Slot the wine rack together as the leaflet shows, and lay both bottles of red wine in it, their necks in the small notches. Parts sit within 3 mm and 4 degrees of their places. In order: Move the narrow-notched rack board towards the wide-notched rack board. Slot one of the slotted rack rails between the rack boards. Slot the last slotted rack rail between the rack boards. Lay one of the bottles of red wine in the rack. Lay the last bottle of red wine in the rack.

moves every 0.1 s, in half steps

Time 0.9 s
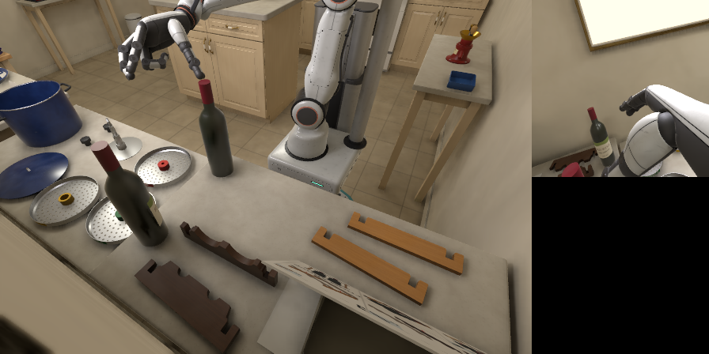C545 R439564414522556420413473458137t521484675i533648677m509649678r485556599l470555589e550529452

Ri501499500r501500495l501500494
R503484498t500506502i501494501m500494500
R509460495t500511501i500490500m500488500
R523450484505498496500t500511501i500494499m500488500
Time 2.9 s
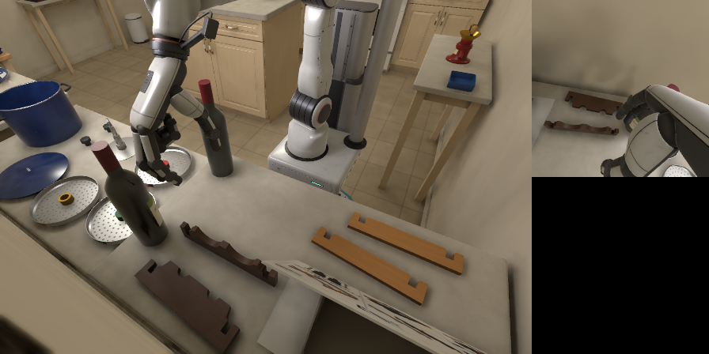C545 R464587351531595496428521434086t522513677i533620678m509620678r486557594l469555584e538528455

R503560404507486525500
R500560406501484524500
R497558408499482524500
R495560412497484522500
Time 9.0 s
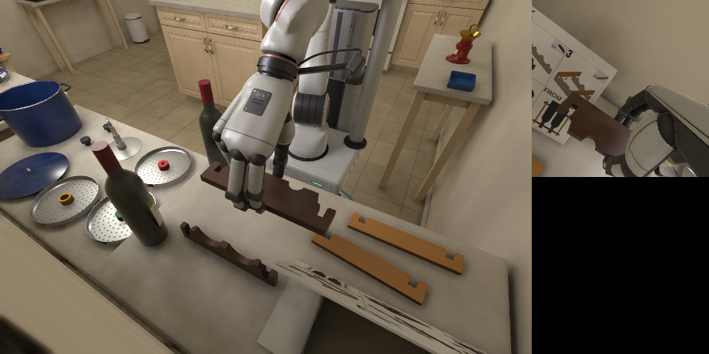C545 R503589334499600500449500414067t521520677i534608678m509608678r486560579l469560572e541529466

R585560466499498498500
R580564460
R580556465497498500500
R581546474
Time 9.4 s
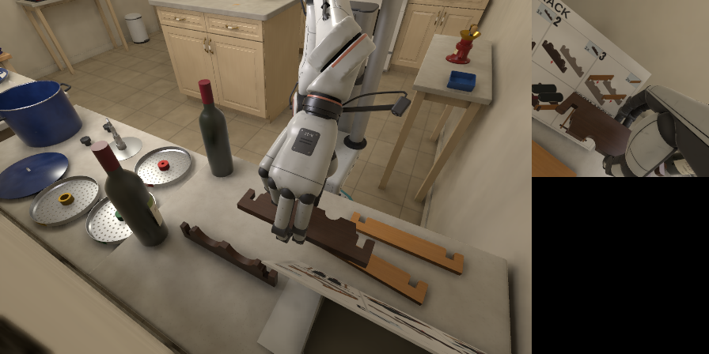C545 R521601326498600500450499413067t521520677i534608678m509608678r486560579l469560572e539528462

R574530488496500498500
R554514498
R531500504
hold
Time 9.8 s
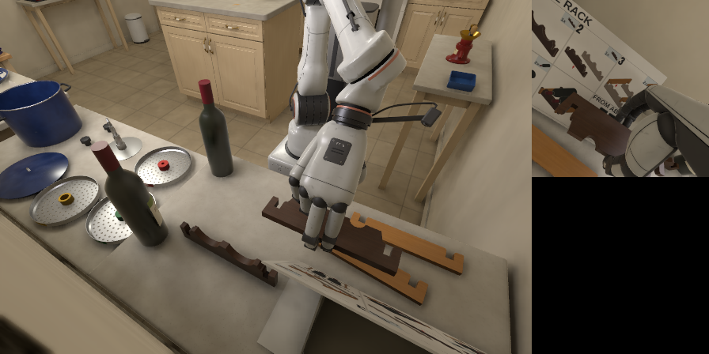C545 R532604325498600498450498414067t521520677i534608678m509608678r486560579l469560572e538528460

R500498503
hold
hold
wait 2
R498496504
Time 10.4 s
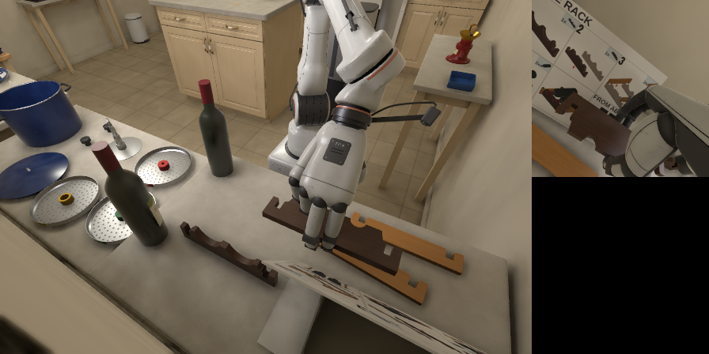C545 R532605325499600498450498413067t521520677i534608678m509608678r486560579l469560572e538528461

hold
hold
hold
B498498500
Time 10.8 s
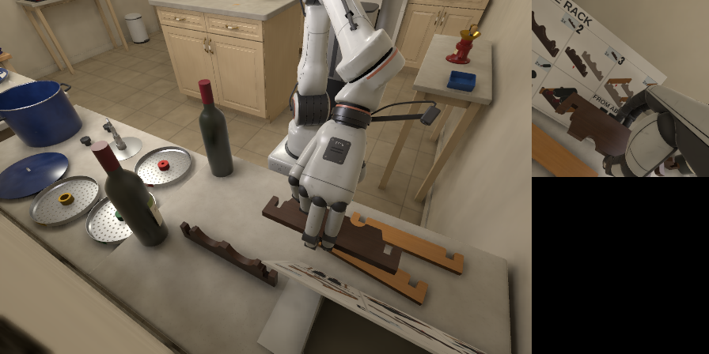C545 R532604325499600498450498413067t521520677i534608678m509608678r486560579l469560572e538528461

B493494500
B485489500
B478483500
B471477500
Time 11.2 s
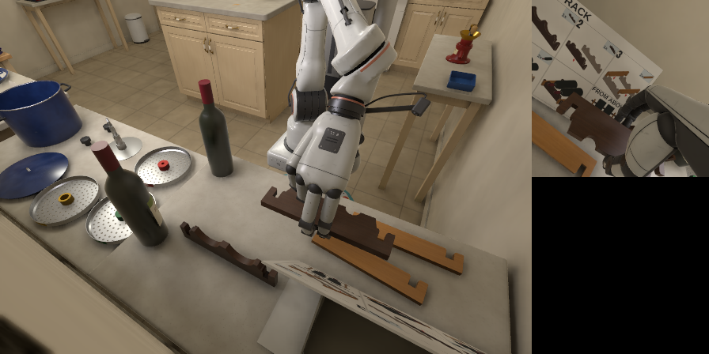C545 R531604334499600499450498413067t521520677i534608678m509608678r486560579l469560572e537528468

B465472500
B459467500
B455464500
B452461500
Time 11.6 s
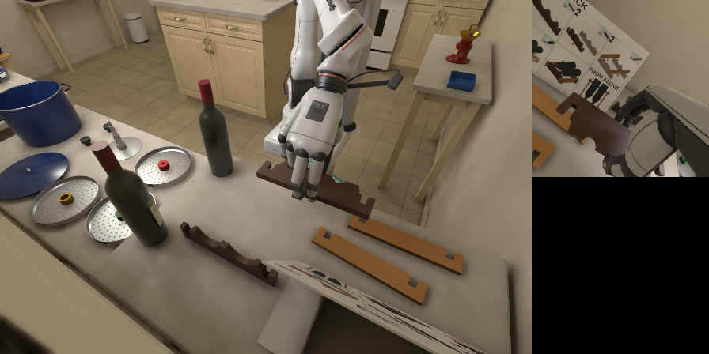C545 R527604357499600499450498413067t521520677i534608678m509608678r486560579l469560572e534528490

B448459500
B446457500
B446457501
B446457501
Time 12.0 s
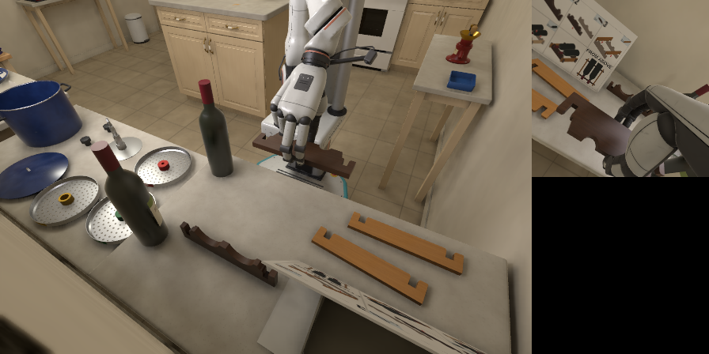C545 R524604387499600498450498413067t521520677i534608678m509608678r486560579l469560572e531528519

Ri498491498m501493498r500501500 B447458500
B450460500
B454463500
B457466500
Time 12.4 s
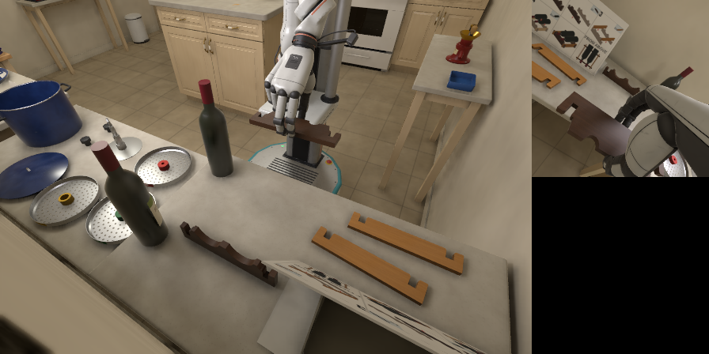C545 R520604414499600498450498413067t521520677i533608678m510608678r486561580l469560572e527528547

B462470500
B468475500
B474480500
B481485500
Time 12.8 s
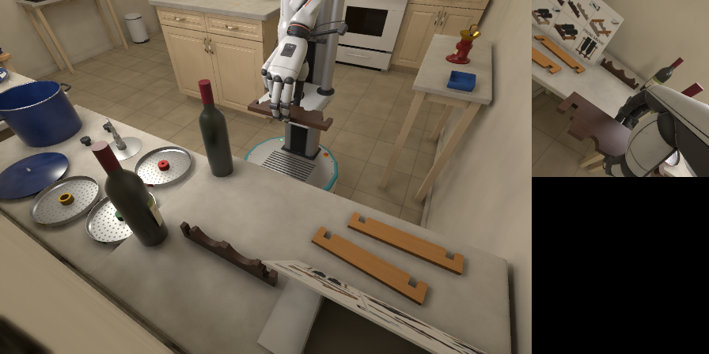C545 R518604431499600498450498413067t521520677i533608678m510608678r486561580l469560572e525528565

B489491500
hold
hold
hold
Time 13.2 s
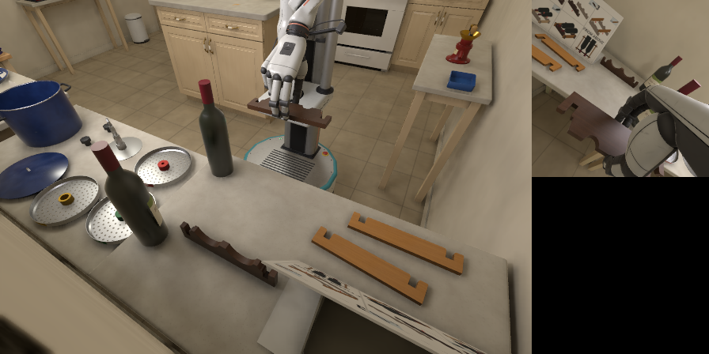C545 R518604433499600498450498413067t521520677i533608678m510608678r486561580l469560572e524528569

hold
hold
R498502484
R496512465
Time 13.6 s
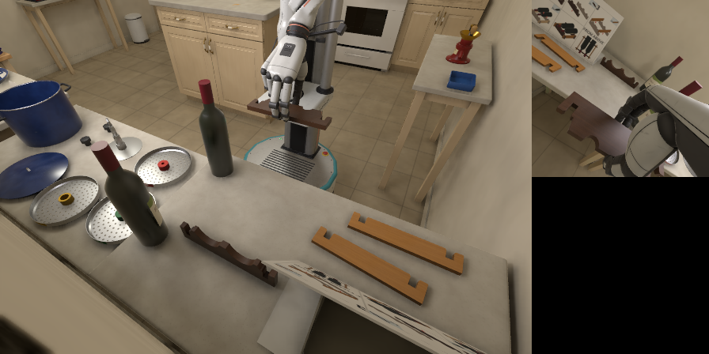C545 R518605431499600498450498413067t521520677i533608678m510608678r486561580l469560572e524528567

R495532448
R495546438
R494556434
R494558431
